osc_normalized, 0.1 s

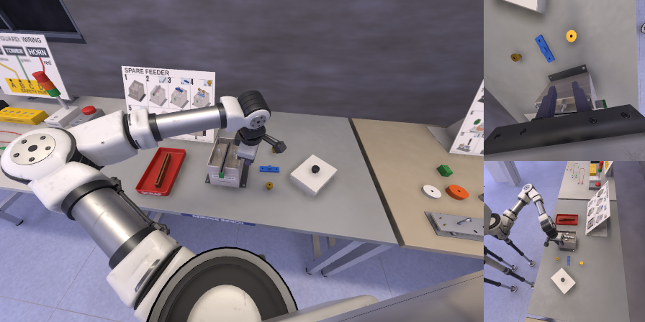R 634 -130 140, 24 -7 -97, -84 49 -24, 31. Base. Camera 246 -17 582, 64 -14 -75, -22 -98 0

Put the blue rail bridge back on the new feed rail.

[-0.017, -0.061, -0.032, -0.113, -0.013, 0.298, 0.44, 0.000, 0.000, 0.000]
